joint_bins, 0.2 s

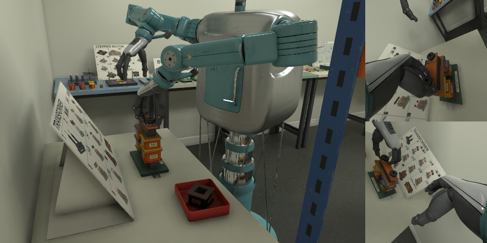R joints 120 59 -103 141 67 -74 76, 407 -183 263, 0 0 -100, 98 19 0, 80, tips 15 -1 124, 21 94 125, 5 95 125. L joints 98 36 -101 105 89 -43 -1, 474 49 170, 0 0 -100, -36 93 0, 40, tips 18 -20 124, 21 -75 125, 4 -75 125. Torso joints 312. Base. Camera 875 747 451, -56 -75 -34, -80 59 2

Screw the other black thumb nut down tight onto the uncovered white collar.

128 128 128 128 128 128 128 213 128 128 128 128 128 128 128 128 128 128 128 128 128 128 128 128 112 128 128 128 128 128 128 128 129 128 128 128 128 128
